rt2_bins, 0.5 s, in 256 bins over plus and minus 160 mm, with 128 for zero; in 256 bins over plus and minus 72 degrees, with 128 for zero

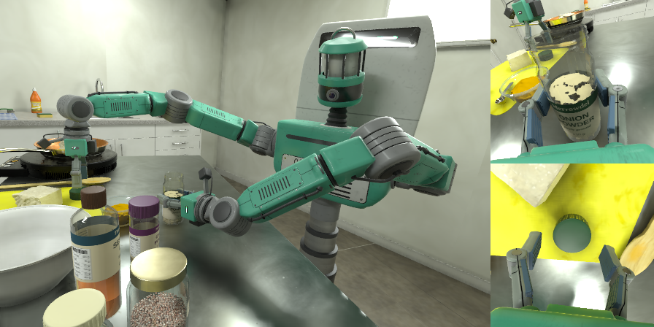R 614 -562 56, 1 0 -100, -54 -84 0, 76. L 510 -261 71, -3 -100 -9, -100 3 0, 52. Base. Camera 942 285 356, -78 -56 -26, -60 79 9

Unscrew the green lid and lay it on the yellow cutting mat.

0 110 135 176 128 128 128 89 128 128 126 128 128 128 61 128 128 128
